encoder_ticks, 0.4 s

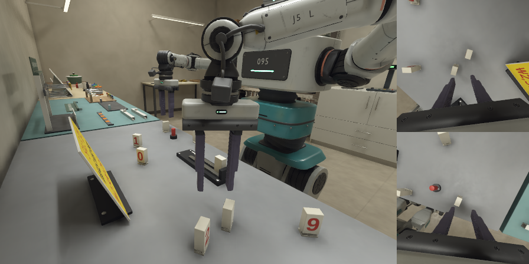R joints 113 83 -109 121 -85 92 -157, 354 -376 83, 0 0 -100, 26 -97 0, 51. L joints 115 35 -123 88 112 -74 104, 517 221 83, 0 0 -100, 87 -49 0, 48. Torso joints 338. Base. Camera 729 479 303, -52 -79 -32, -84 54 2
3336,2990,809,3428,1077,3095,265,51,3360,2451,650,3045,3322,1202,3228,48,338,0,0,2048

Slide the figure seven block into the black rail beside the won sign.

3336,2990,810,3428,1077,3095,265,51,3360,2451,649,3043,3322,1203,3235,51,338,0,0,2048
